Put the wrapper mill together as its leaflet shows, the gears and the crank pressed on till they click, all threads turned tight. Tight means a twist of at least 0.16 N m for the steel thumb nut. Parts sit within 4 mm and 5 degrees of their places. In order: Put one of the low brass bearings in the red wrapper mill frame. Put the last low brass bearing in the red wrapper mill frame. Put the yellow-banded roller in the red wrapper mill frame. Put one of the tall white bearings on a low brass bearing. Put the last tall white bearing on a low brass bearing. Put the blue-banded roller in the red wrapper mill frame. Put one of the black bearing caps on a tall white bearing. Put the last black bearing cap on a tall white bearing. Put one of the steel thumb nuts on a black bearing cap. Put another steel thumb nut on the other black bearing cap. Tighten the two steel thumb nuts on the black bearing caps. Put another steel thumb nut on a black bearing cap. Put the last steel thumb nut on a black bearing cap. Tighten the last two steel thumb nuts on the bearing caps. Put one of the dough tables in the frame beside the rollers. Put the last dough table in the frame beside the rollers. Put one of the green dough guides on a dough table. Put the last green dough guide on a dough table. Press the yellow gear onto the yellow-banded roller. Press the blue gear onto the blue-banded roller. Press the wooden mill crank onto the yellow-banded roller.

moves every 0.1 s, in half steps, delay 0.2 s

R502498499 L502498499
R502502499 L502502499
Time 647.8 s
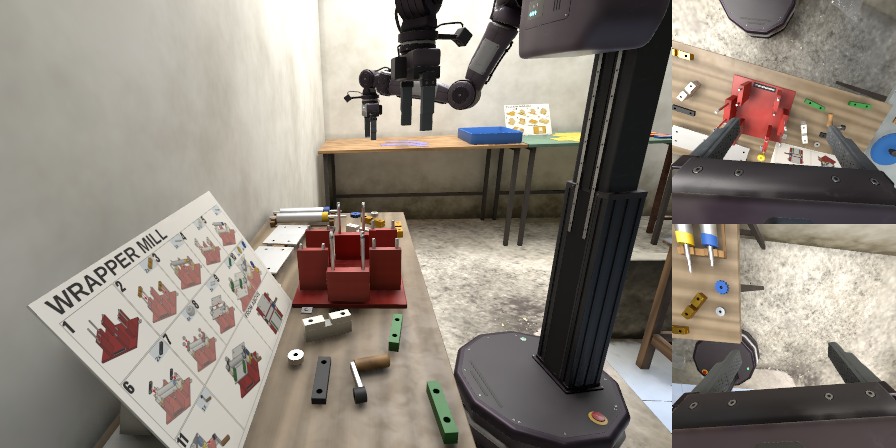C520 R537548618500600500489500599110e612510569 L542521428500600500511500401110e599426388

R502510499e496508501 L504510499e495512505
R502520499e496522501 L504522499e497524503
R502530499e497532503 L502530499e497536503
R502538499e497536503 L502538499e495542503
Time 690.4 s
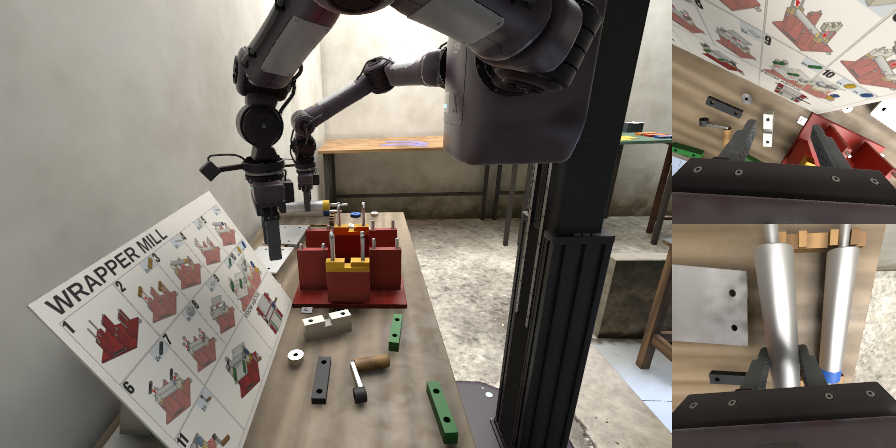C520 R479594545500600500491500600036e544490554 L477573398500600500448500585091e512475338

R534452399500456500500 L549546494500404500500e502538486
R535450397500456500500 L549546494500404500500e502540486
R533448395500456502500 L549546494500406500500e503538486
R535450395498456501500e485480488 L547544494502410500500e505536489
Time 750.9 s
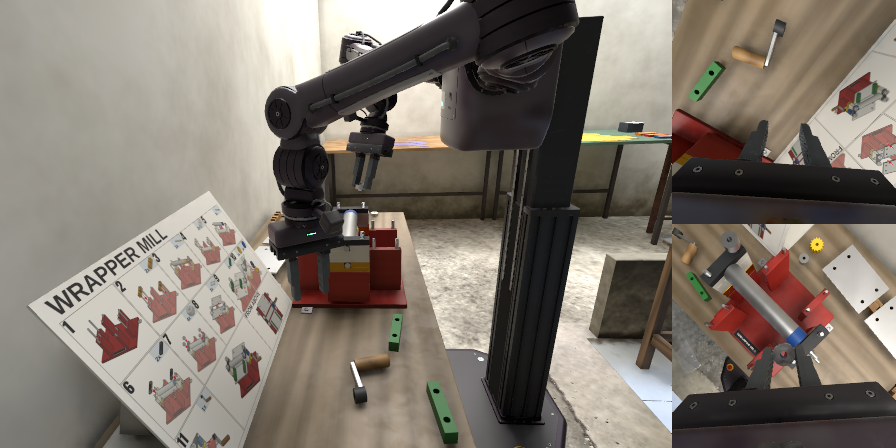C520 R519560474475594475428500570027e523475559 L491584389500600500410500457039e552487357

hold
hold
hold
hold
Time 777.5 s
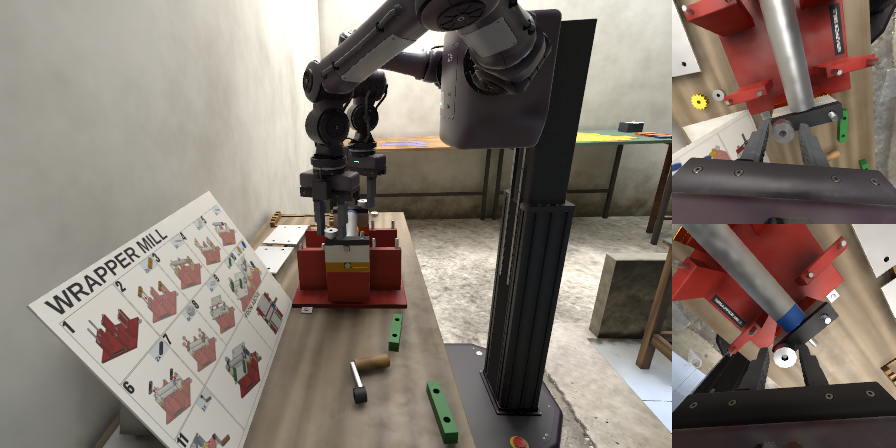C520 R519573474500600500414500551037e520473541 L499573423499600500597501476037e540475368

R503498503500392500500 L502498500502392500500
R502498500500392500500 L503498503502392500500
R502498500500390500500e513468483 L503500503500392498500e496506499
R501500502500392500500 L501500502500392498500
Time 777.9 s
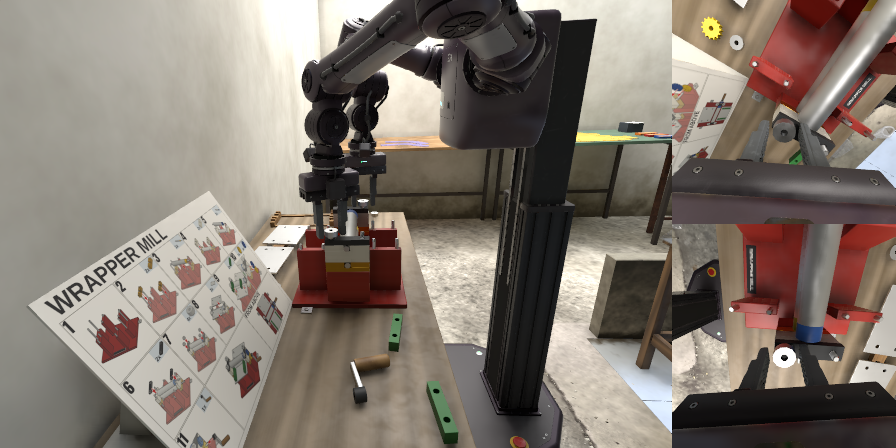C520 R519573474500600500404500471037e522466538 L499573423499600501583500556037e541477367

R503500503500392500500 L501498502500390500500
R503498503500392500500e515468481 L502498500500390500500e500508498
R501498502500392500500 L502498500500392500500
R502498500500392500500 L501498502500392500500
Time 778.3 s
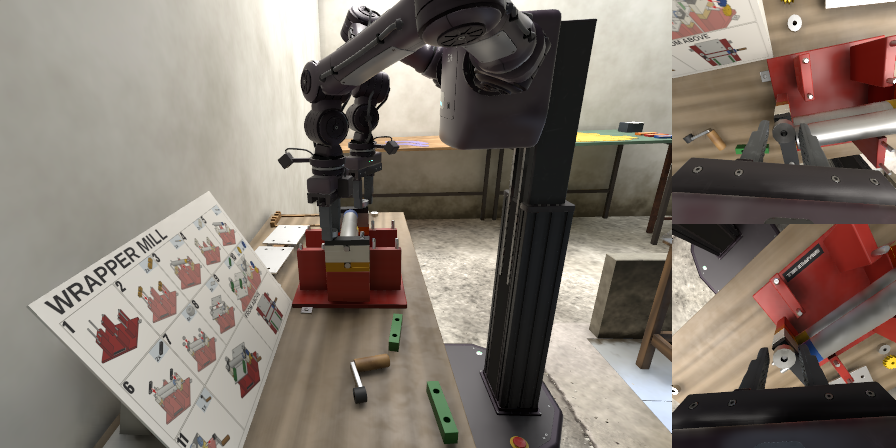C520 R519573474500600501457501410037e526459534 L499573423500600501514499599037e541479367

R502498500500392500500e521470476 L503498503500392500500e498506500
R501498502500390500500 L501498502500392500500
R503498503500390500500 L501498502500392500500
R501500502498392500500e507490489 L504498501502390500500e500506500
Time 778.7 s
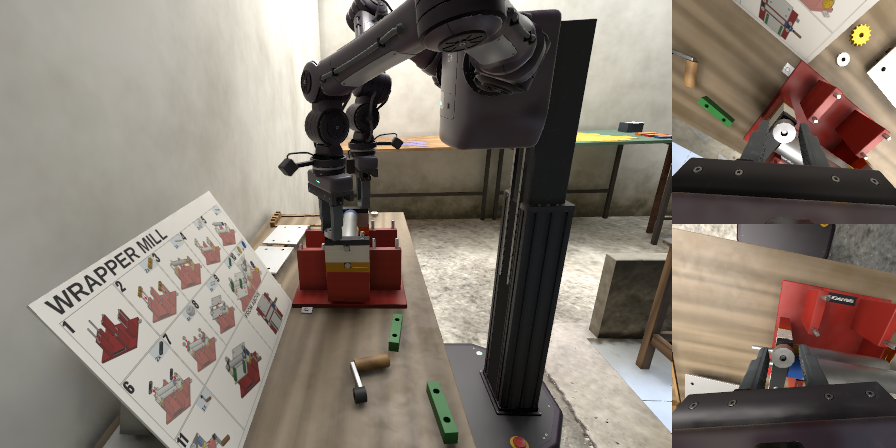C520 R519573474500600501539501408037e530452529 L499573423499600501437499577037e541481366

R501500502500394500500e495504503 L502498500502390500500
R501498502500392500500e498504500 L501498502500392500500
R501498502500392500500e500500498 L501500502500392498500
R502498500500392500500e499502498 L501498502500392498500
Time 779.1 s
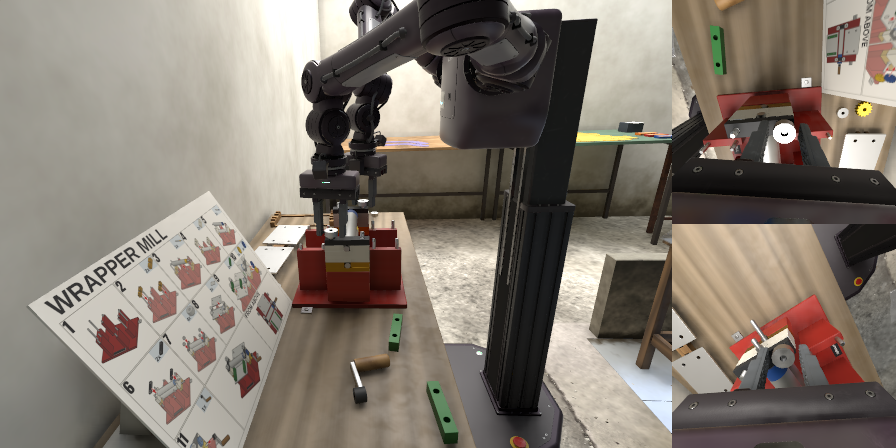C520 R519573474500600501597501477037e531451528 L499573423499600501400499494037e541482366

R502500500500392500500e501500494 L504498501500392500500
R502500500500390500500e500502498 L504498501500392500500e497494503
R503498503500392500500e495506503 L504498501502392500500
R503498503500396500500e498502500 L501498502502396500500
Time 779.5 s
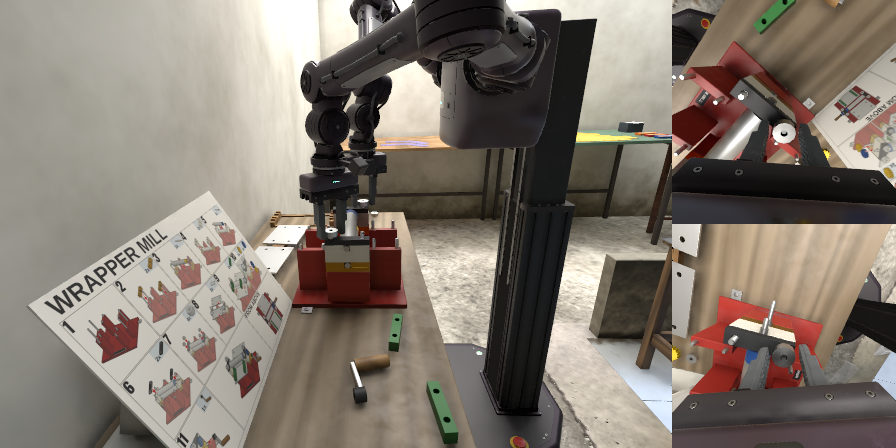C520 R519573474499600500582500557037e532450527 L499573422499600500437499422037e541482366

R501498502500414500500e501500496 L501500502500414498500
R502500500500438500476e496506501 L502498500500438498476
R502500500500464500500 L501496502500464500500
R501498502
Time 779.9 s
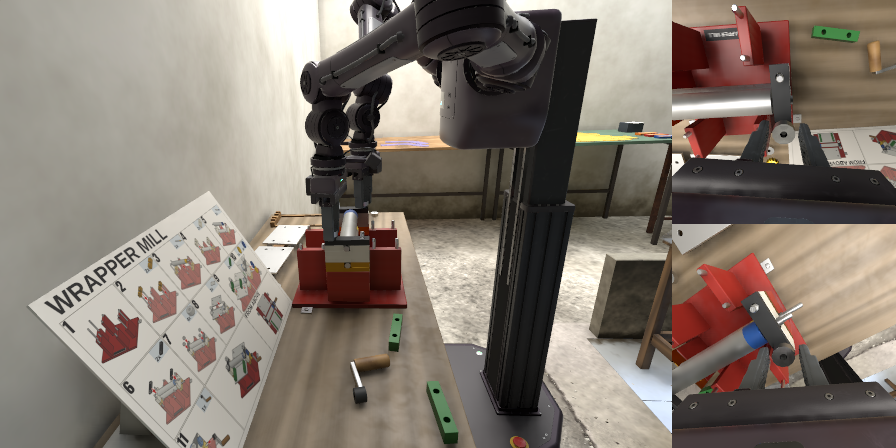C520 R519573474500600500538500593037e531451528 L499573423499600500490500400037e541483366

R501498502500518500500 L503500503500518500500
R501498502500548500500 L504500501500546500500
R501498502500578500500 L504500501500576502500
R501498502500600500500 L504500501500600502500e499492504
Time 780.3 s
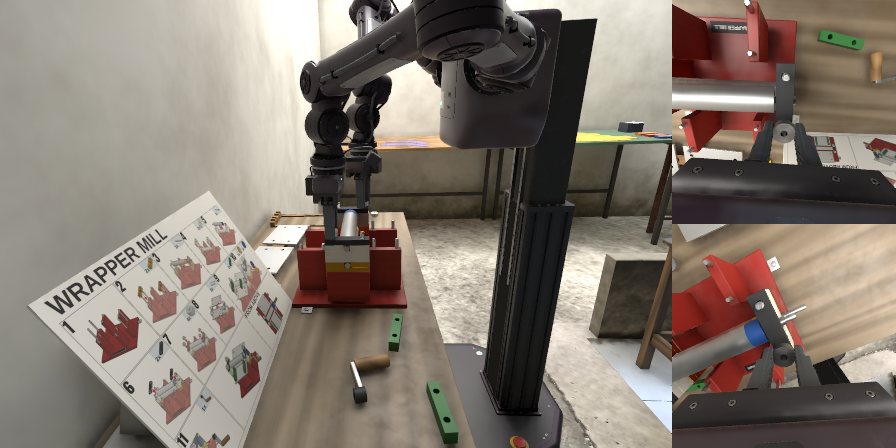C520 R519573474500600500551500586025e530452529 L499573423499600500477500403025e541483366

R501498502500608500500 L504500501498610500500
R503498503500608500500 L504500501498610501500
R503498503500610500500 L504500501498610501500e497490503
R503498503500610500500 L504500501498610501500
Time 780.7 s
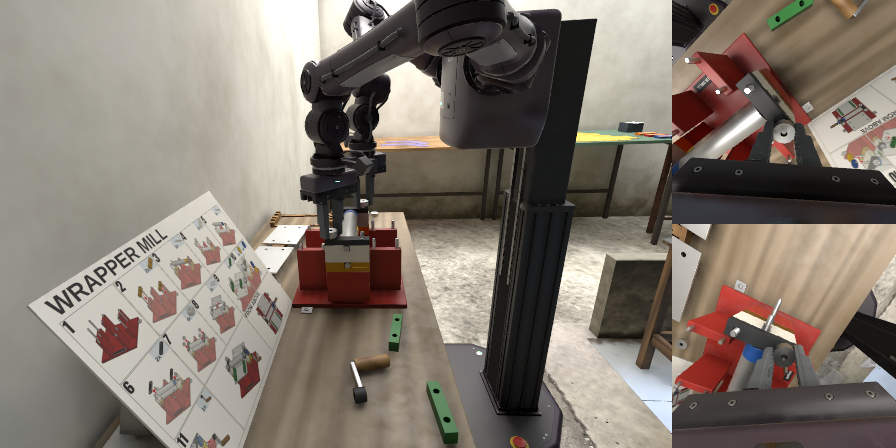C520 R519573474500600500597500524025e526459534 L499573423499600501414500449025e541481366

R503498503500610500500 L504500501498610501500
R503498503500610500500 L504500501498610501500e494492507
R503498503500610500500 L504500501500610502500
R505498503500610500500e491528512 L504500501499610504500
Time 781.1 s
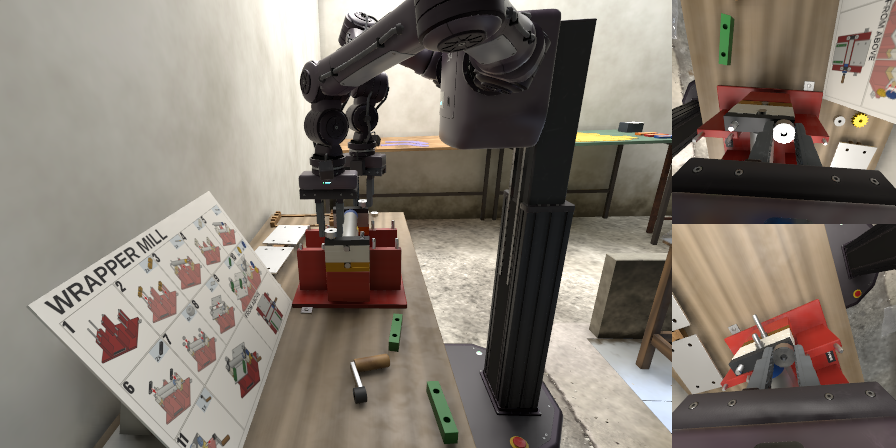C520 R519573474500600500582500443025e522466538 L499573423500600501405499530025e541479367

R505498503500610500500 L504500501499610504500e496490507
R505498503500610500500 L504500501500612502500
R506498501500610500500 L504500501500610502500
R506498501500610500500e496516501 L504500501500610502500e497490505
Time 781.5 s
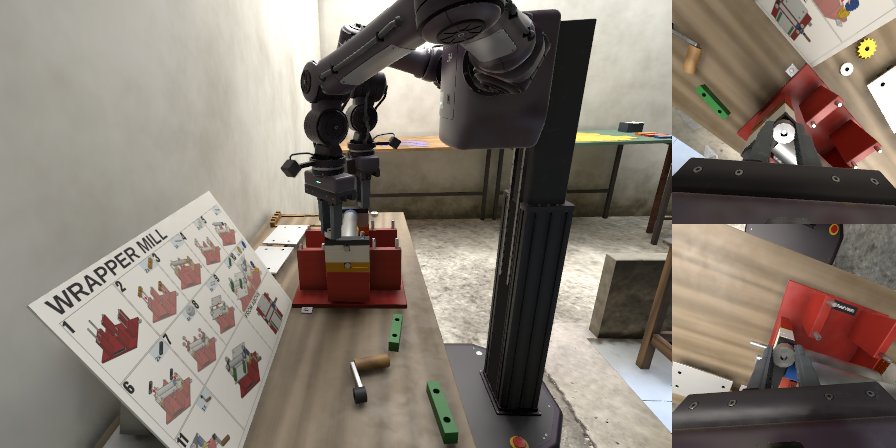C520 R519573474500600500501500400025e520473541 L499573423500600501470499595025e541477367

R506498501500610500500e500500498 L504500501500610502500
R506498501500610500500e500502500 L504500501500610502500
R506498501500610500500e500500498 L504500501500610502500
R504498501500610500500 L504500501500610502500e495504503
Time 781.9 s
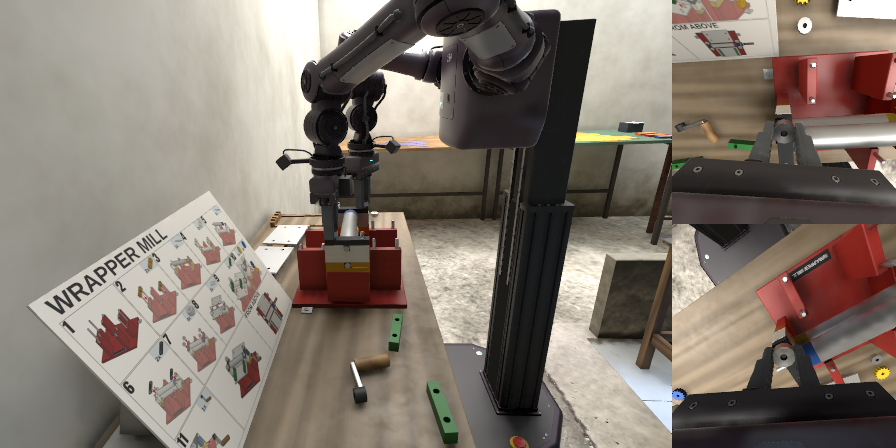C520 R519574474500600500433500426025e520475542 L499573423500600501542499591025e541475368

R504498501500608500500e499504496 L504500501500610502500
R504498501500608500500e499504496 L504500501500610502500
R504498499500610500500e501496496 L504500501500610502500
R504498501500610500500e500500498 L504500501498610501500e496508501
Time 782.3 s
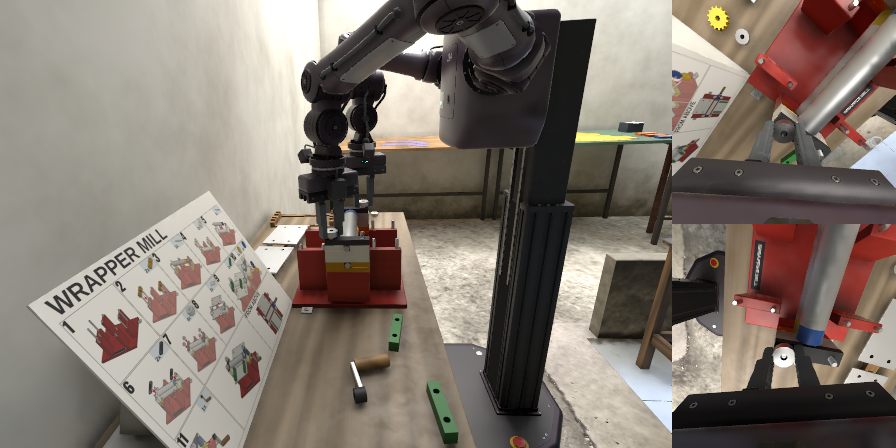C520 R519574474500600500401500511025e519476542 L499573423500600501598500519025e540474369

R504498501500610500500e499508498 L504500501500610502500
R502498500500606500500e499504496 L504500501500606502500
R502498500500586500500 L504500501500588502500
R502498500500562500500 L504500501500562502500
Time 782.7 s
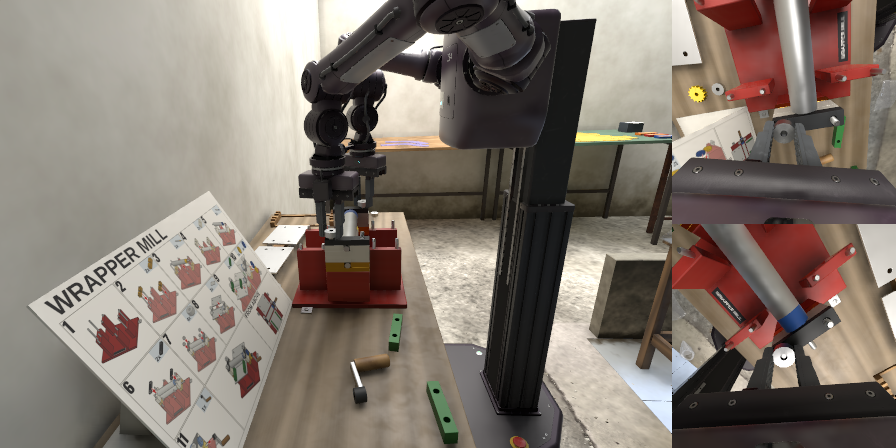C520 R519574474500600500433500574025e519476542 L499573423500600500586500449025e540474369

R502498500500534500500e500502502 L504500501500532502500
L504500501500510502500
L504498501500502500500
hold
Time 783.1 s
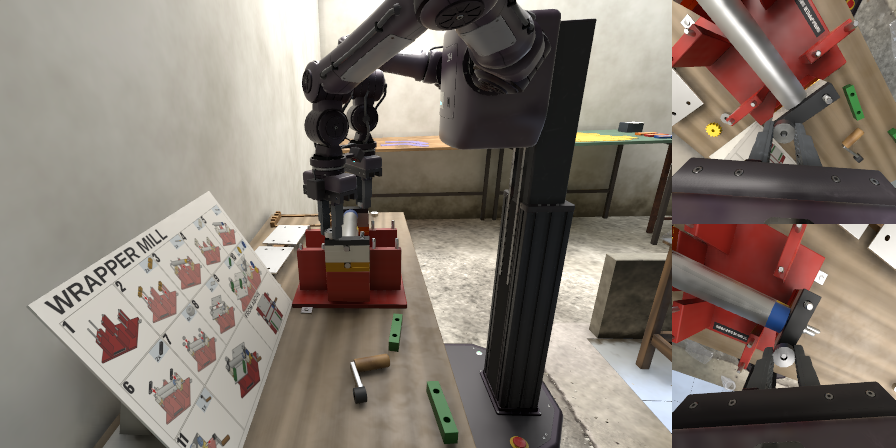C520 R519574474500600500458500591025e519477542 L499573423499600500567501426025e540474369

hold
R502498500500496500512 L504500501500494500512
R502498500500490500500 L504500501500488500500
R502498500500472502500 L504498501500472500500
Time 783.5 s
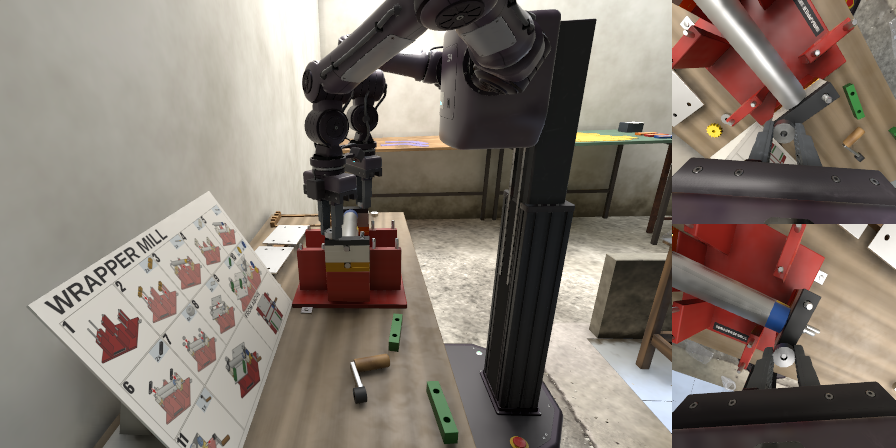C520 R519574474500600500456500590025e519477542 L499573423499600500569501427025e540474369

R502498500500450502500 L504500501500450500500
R503498503500424500500 L501498502500422500500
R503498503500402500500e507474489 L501498502500400500500
R503500503500392500500 L501498502500392500500
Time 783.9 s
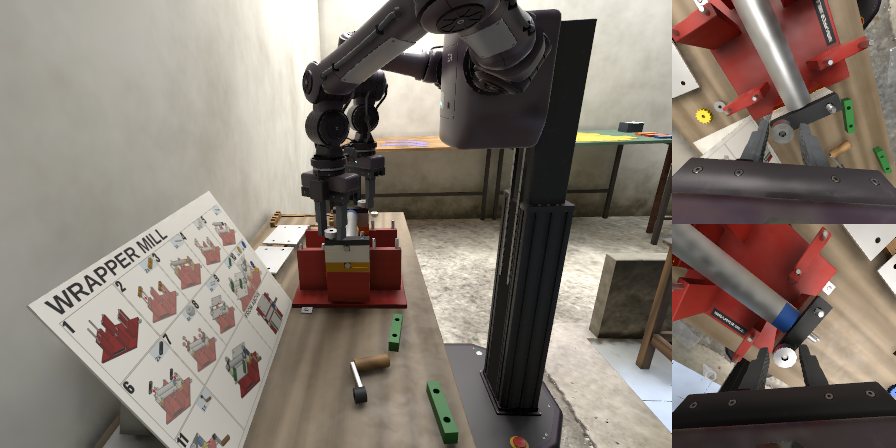C520 R519573474500600500426500568037e520475542 L499573423500600500590500457037e540475368

R501500502500392500500 L501498502500392500500
R501498502500392500500e510468484 L502498500500392500500e498506500
R501498502500392500500 L502498500500392502500
R504498501500392500500 L501496502500392502500
